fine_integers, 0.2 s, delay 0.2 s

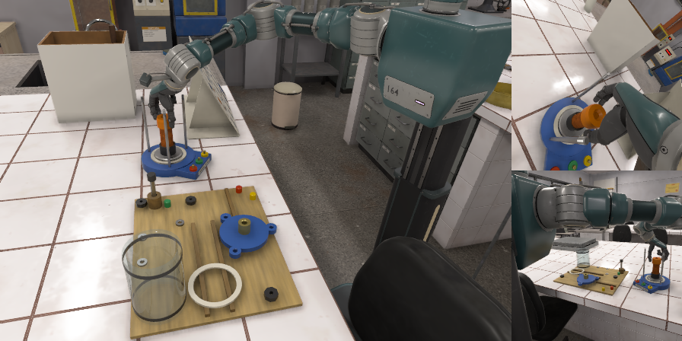R 515 -491 156, -3 -1 -100, 25 -97 0, 61, tips 15 9 125, 24 84 125, 7 84 125, -10 41 61, -21 40 56. Base. Camera 785 511 644, -43 -72 -55, -87 49 4
51538,-49125,15578,31111,4029,-444,6069,1530,864,12457,2368,8437,12517,655,8430,12521,-972,4125,6091,-2138,3953,5592,0,0,0

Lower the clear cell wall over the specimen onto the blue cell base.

51620,-49154,16280,31111,4028,-444,6097,1535,839,12456,2365,8464,12517,649,8435,12522,-969,4106,6446,-2165,3957,5941,-5,4,0
